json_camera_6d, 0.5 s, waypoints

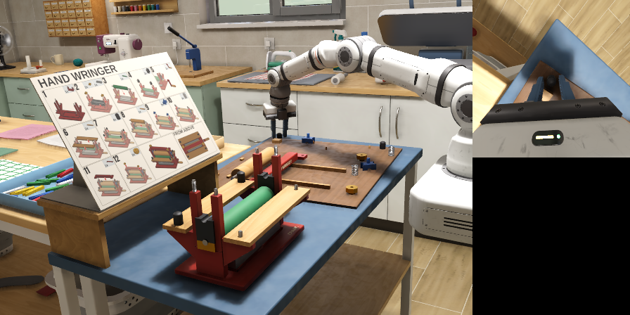R 158 -86 1887, 3 87 49, 98 -12 15, 31. Base. Camera 528, -6 -95 -30
{"arm": {"position": [0.158, -0.086, 1.887], "rotation": [-0.191, -0.479, 0.857, 0.981, -0.121, 0.151], "gripper": 0.031}, "base": [0.000, 0.000, 0.000]}

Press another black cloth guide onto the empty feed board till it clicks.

{"arm": {"position": [0.158, -0.087, 1.887], "rotation": [-0.198, -0.484, 0.852, 0.980, -0.117, 0.161], "gripper": 0.000}, "base": [0.000, 0.000, 0.000]}
